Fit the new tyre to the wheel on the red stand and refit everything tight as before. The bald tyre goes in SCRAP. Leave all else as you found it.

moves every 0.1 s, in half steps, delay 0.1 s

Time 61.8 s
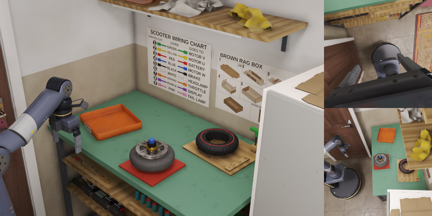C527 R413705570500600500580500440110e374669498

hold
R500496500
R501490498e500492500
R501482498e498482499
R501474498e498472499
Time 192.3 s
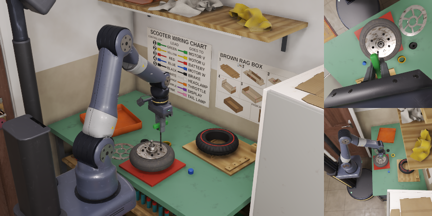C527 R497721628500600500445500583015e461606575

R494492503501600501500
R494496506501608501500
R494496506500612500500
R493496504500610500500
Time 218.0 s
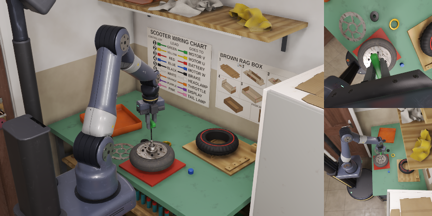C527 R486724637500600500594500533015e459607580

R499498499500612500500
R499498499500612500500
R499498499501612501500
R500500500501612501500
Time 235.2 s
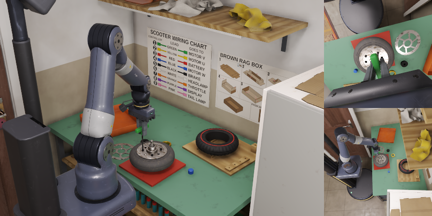C527 R477725627500600500423500564015e454604574

R501502499500498500500
hold
hold
R500494497501506499500
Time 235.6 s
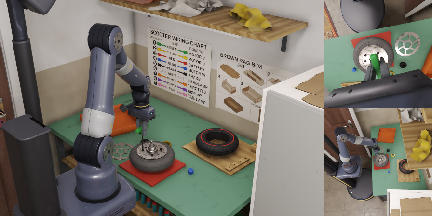C527 R477725627500600500421500561015e454604574

R500488497500518500500
R501490499500556500500
R501496499500596500500
R501498499500612500500
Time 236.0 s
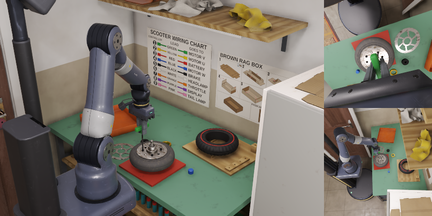C527 R477724627500600500436500576015e454604573

R500498497501616501500
R500498497501618501500
R500498497500618500500
R500500497500616500500
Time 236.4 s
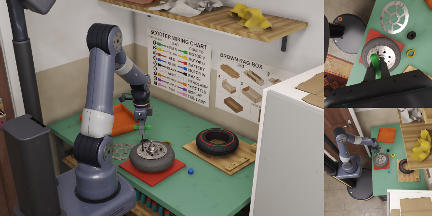C527 R477724627500600500516500599015e454603572

R499500499501618501500
R499498499501620501500
R500498497499618501500
R500500497499616501500
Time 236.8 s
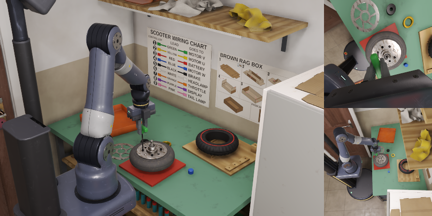C527 R477724626500600500587500550015e453603572

R500500500501614501500
R500498500503618500500
R500498497500618500500
R499500499500618500500
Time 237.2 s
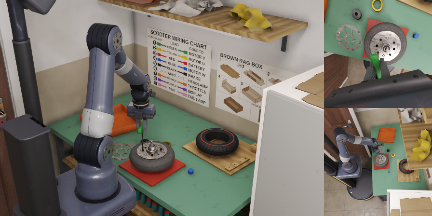C527 R477724627500600500594500466015e453603572

R500500500501616501500
R500498500501618501500
R501498499501618501500
R500498500500618500500
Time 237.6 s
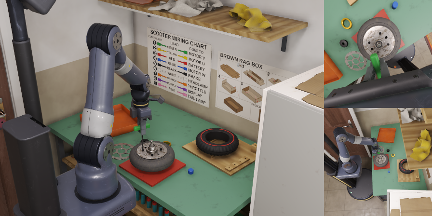C527 R477724627500600500533500406015e453603572

R500500500500618500500
R500500500501620501500
R501500499501616501500
R501500499500616500500
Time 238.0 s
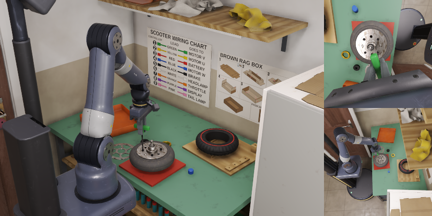C527 R477724627500600500448500415015e453604573

R501502499500608500500
R500506497500570500500
R500510497
R500506500500496500500
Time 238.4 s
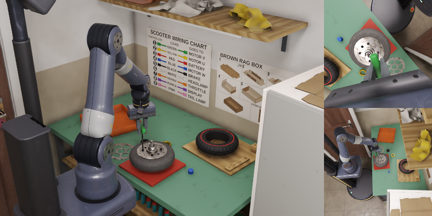C527 R477725627500600500404500471015e454604573

R501506499500478500500
R500504497500440500500
R500502497500402500500
R500502497500384500500
